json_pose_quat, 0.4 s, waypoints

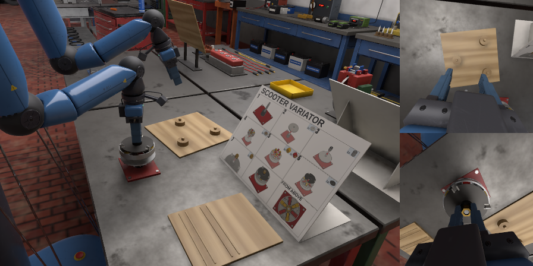R 370 30 121, 0 0 -100, 10 99 0, 21. L 535 260 233, 34 4 -94, 10 -100 0, 60. Base. Camera 355 -810 599, 23 84 -49, 97 -24 4
{"right": {"position": [0.370, 0.030, 0.121], "rotation": [0.001, 0.052, 0.999, -0.002], "gripper": 0.021}, "left": {"position": [0.535, 0.260, 0.233], "rotation": [0.010, -0.983, -0.047, -0.175], "gripper": 0.060}, "base": [0.000, 0.000, 0.000]}

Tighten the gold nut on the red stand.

{"right": {"rotation": [0.000, 0.345, 0.938, -0.002], "gripper": 0.009}}
